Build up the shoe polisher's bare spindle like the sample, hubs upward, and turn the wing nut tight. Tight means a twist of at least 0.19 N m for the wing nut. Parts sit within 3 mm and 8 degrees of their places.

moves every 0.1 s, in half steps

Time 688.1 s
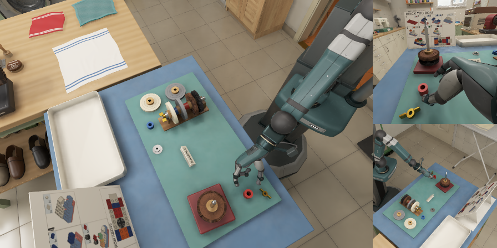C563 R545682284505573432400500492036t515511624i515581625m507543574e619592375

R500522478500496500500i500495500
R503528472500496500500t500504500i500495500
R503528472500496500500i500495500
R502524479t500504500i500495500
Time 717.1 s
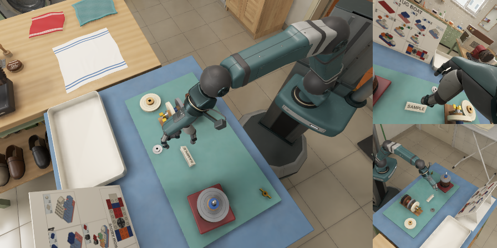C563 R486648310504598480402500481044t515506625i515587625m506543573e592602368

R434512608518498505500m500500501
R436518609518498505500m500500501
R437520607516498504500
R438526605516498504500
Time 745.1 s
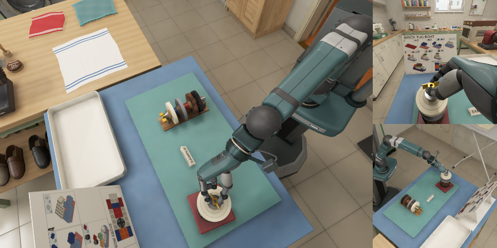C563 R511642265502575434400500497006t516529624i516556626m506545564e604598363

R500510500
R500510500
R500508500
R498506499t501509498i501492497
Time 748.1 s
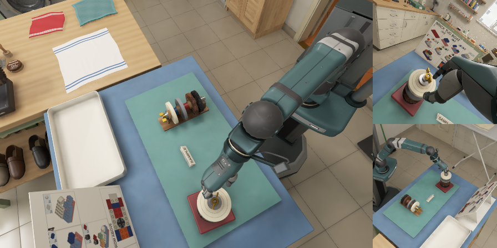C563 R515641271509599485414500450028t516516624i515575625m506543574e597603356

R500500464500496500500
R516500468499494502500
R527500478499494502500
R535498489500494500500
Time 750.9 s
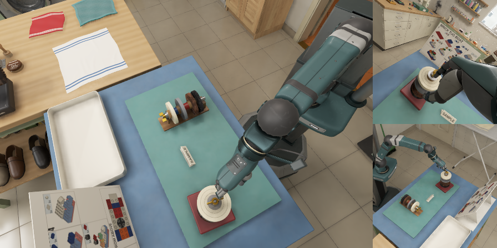C563 R525642271509598485416500446031t516516624i514579625m506543574e604599361

R490500439500494500500
R460502455500500500500i502498500
R442504482500506500500
R448502518500508500500i501504500
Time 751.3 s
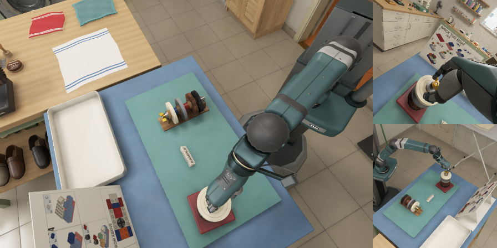C563 R516642264509598485415500447027t516516624i516573625m506543574e596605353

R467502548500510500500i500506500
R503500560i499506500
R534500553
R554500523500496500500i498500500
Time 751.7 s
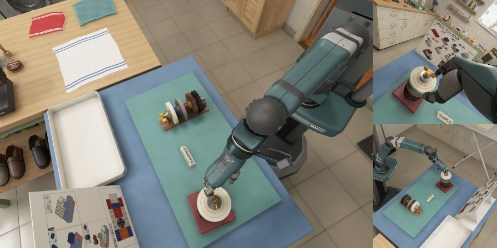C563 R519642274508598485414500450032t516516624i515583625m506543574e600601359

R557498489500492500500
R535500457501490498500i500495500
R507500441501492498500i501494500
R472502445i502495500
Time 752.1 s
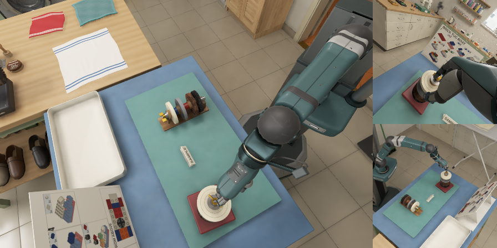C563 R523642266510598486417500445029t516516624i514576625m506543574e602601358

R448504465500502500500i502499501
R443504502500508500500i501503501
R454502537500510500500i500505501
R487500556499508502500i499505500
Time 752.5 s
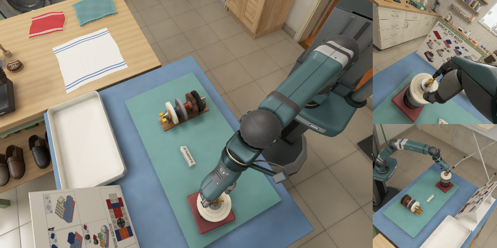C563 R514642268509599485414500449029t516516624i516577626m506543574e595605353

R520498557i499504500
R546498537500500500500
R557500507501494498500
R545500469501490498500i500496500
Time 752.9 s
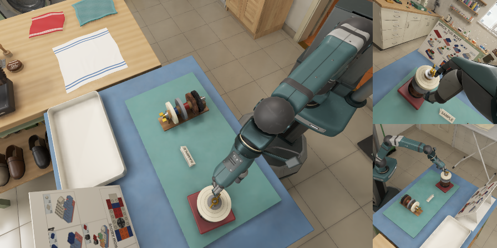C563 R523642273509598485415500447032t516516624i514583626m506543574e604599361

R523500446500490500500i500494499
R487502442
R458502454500500500500i501498500
R445504485500506500500
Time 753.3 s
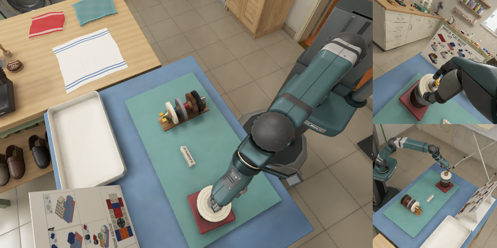C563 R519642264509599485416500445027t516516624i515573625m506543574e598604354

R445504519502506501500i500504501
R470500550512492508500i500505500
R501498564521472515500i499505500
R532498552526454524500i499503500
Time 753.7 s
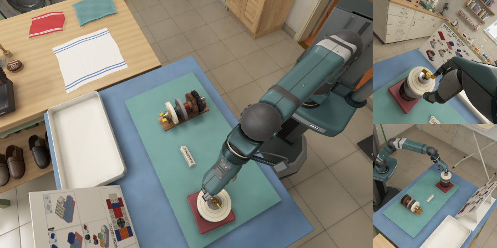C563 R515642274502600497424500436031t516516624i515581625m506543574e597603356

R549498527528442530500
R547500490527436531500i500497500
R531502462525436535500i501495500
R497504449519442537500i502495500
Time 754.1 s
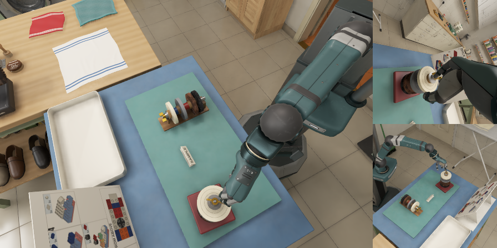C563 R521642272475596510461499408030t516516624i514577625m506543574e603600359

R467506454516452539500
R456506476510466534500
R462504496507478526500i500505501
R476500503503490515500i499506501
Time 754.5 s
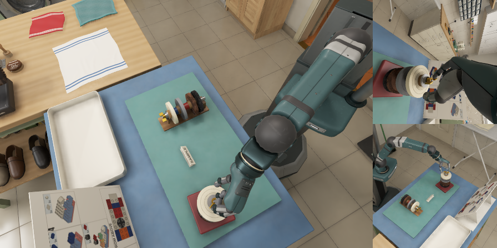C563 R513643267452587509483501402029t516516624i516577626m506543574e601602356

R489500504i499504500
Ri499502500
hold
R499500502500500500500t499506500i499501500
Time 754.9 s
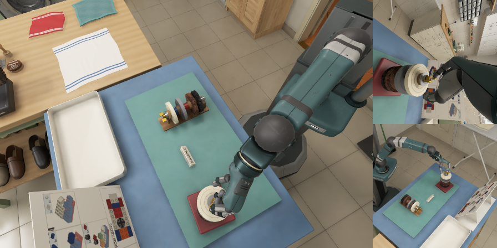C563 R512643267451586509483500401031t516516624i516580626m506543574e601602356

R500500500t499501500i499499500
R500502496499498502500t500506499i500493499m500500499
R501502494501496503500t501509498i501487498m500500497
R502502492501496503500t501514498i501485498
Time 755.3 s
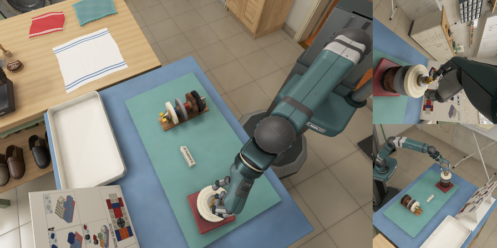C563 R513643266449586508485500401019t516524623i516573625m506543572e601602356

R503502490500496504500t501510498m500500497
R503502490500496504500t501509499i501489498m500500497
Rt500504500i500494499m500500497
R501500494t500504500i500495499m500500497
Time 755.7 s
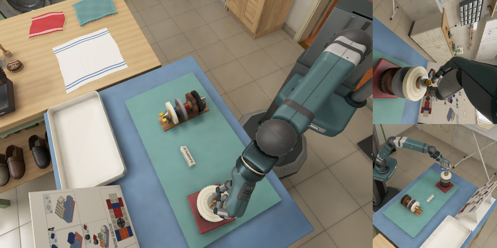C563 R513643264447585507487500401004t516533622i516562623m506543568e601602355

R500500496500504496500m500500497
R499500497497510487500t500501501i500500501m500500497
R496498498494522477500t500502500m500500497
R494498499492532467500t501504499i500499500m500501498
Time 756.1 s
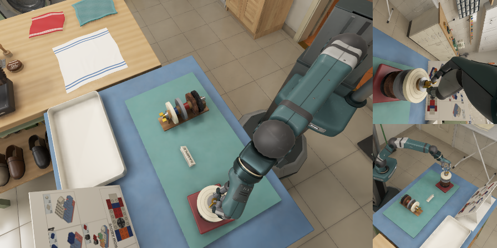C563 R513643264459591510476499403006t515532623i516561624m507543564e599604353

R491498500489540463500t501505499i500498500
R491498500487544464500t501503500i500499500
R490498502483546467500t501502500i499500500m500500501
R492498503481548470500t502500500i499501500m500500502
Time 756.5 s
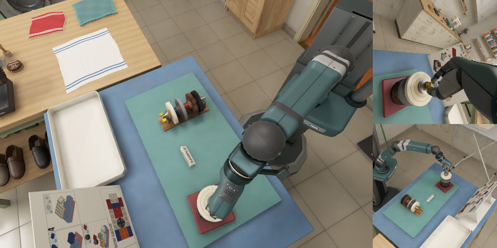C563 R513643264487599508446500416007t512530624i516561624m507544564e593609348

R491500504480548472500t502500500i499502501m500500503
R492500507478548473500i499503501m500500504
R494500508476548477500t504500500m500500504
R493500510472548479500m500500504
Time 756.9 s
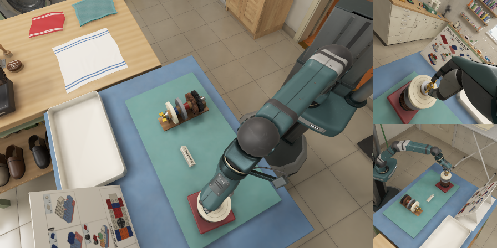C563 R513643264504600494423500437009t509529624i516562625m507544568e592609349

R493502510471546481500t506499501i499503501
R495502511472542484500m500500502
R495502511477532488500t508499501m500500502
R495502509484522492500
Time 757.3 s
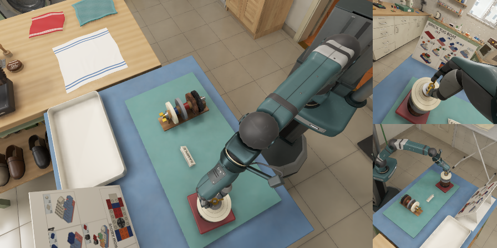C563 R513643264511595472408499462009t507529624i516563625m507544571e596605354

hold
Rm500500501
hold
hold
R496500504510490503500
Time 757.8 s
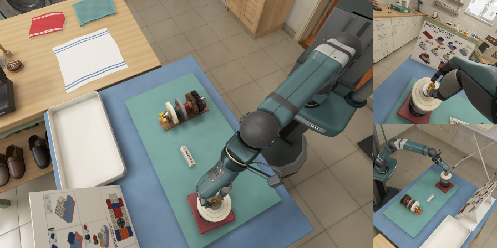C563 R513643264511595470407500464009t507529623i517564625m507544573e596604355

R496500503521476508500
R496500500523470512500
R498498499521470511500
R498500499514480507500
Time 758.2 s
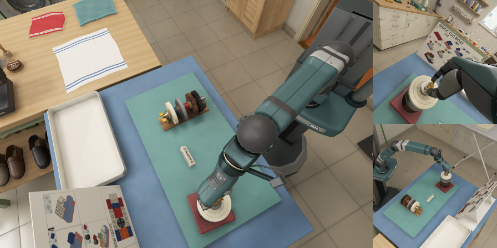C563 R512643264508599486415500447010t512529624i516564625m507544573e593608351

hold
hold
R499492502i499502500
R498484504t502494501i499508501m500500501
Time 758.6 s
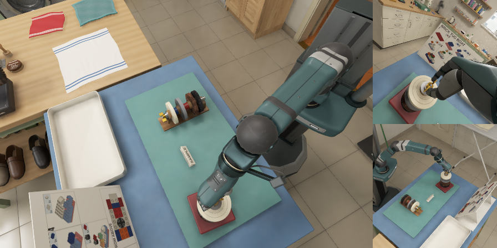C563 R512642264508599489417500444012t513528624i515565626m507544573e592608350

R498470508498504499500t502483501i499518501
R498460513495508497500t502477500i500523500m500500501
R498456521488520494500t501481499i500518499
R497456528480530490500
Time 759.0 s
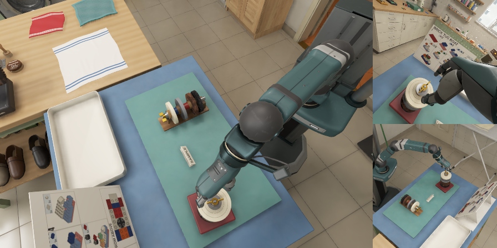C563 R512634267509598481412500453046t515506625i515589626m507544574e593607352

R498454535472540488500
R500454540466544487500
R502452546462546490500
R502452548460544491500
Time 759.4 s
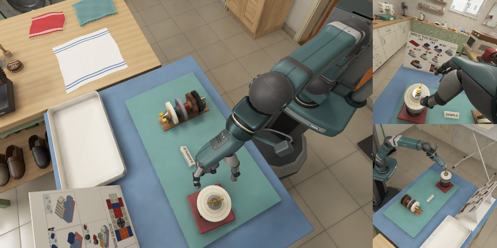C563 R512623275507588454401499484049t515503624i515591625m507544574e601600362

R503452547458540494500
R502454546459534497500
R502464537469524500500
R500478522479516501500
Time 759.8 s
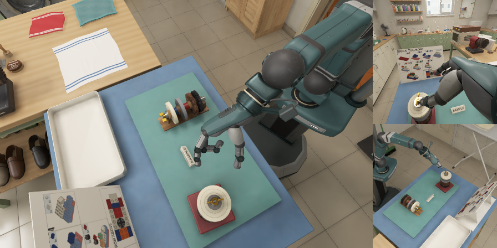C563 R513614282495573432400500507049t515503624i515591625m507544574e612594372

R499490511488508501500
hold
hold
hold
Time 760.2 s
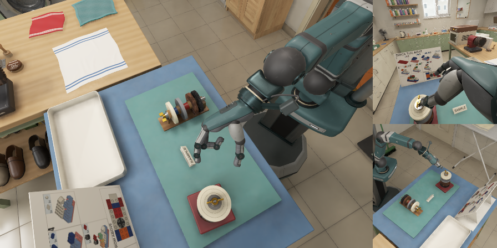C563 R512613283494570429400500509049t515503624i515591625m507544574e614593374

hold
hold
hold
hold
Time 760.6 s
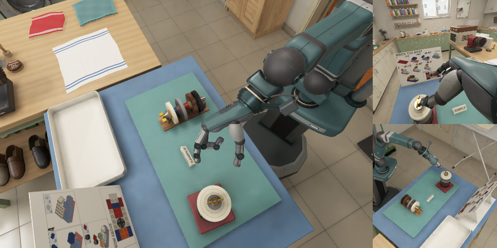C563 R512613283494570429400500509049t515503624i515591625m507544574e613593374

hold
hold
hold
hold
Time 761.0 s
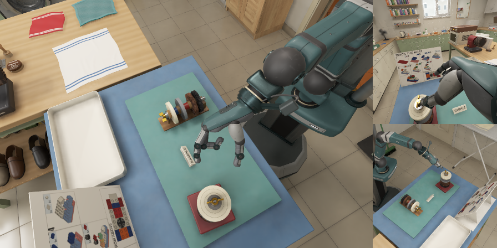C563 R512613283494570429400500509049t515503624i515591625m507544574e613593374

done
